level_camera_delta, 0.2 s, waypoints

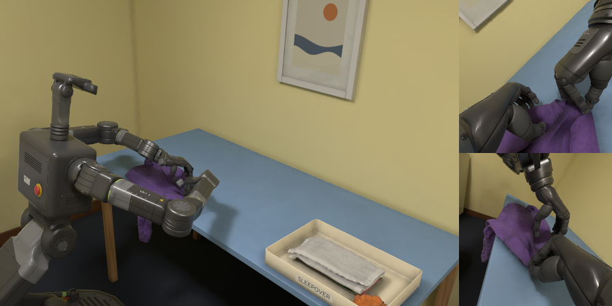R -151 918 1635, -24 94 24, -30 -31 90, 0, tips 14 39 125, 22 48 125, 2 48 126, -13 47 121, -28 49 109. L -175 882 1726, 22 97 11, -86 24 -44, 42, tips 15 -18 124, 21 -75 126, 4 -75 126, -13 -76 122, -28 -77 109. Base. Camera 1721, 1 40 92, 100 -3 0

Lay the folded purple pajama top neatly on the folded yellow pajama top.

R500500500t505534484i497482491m503490494r500501500l500501500 L498509499500499500500t500500500i500500500m500500500r500500500l500500500 B500500500
